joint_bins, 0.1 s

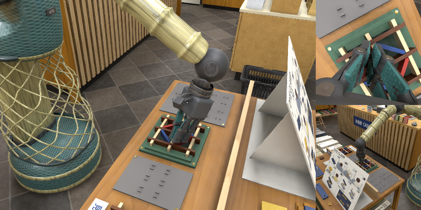R joints 113 11 7 57 -27 -71 143, 921 -370 48, -23 -23 -95, -69 72 0, 7. Torso joints 599. Camera 1062 -937 575, -28 76 -58, 93 36 2

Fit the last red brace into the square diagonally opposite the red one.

125 127 128 124 128 124 127 0 128
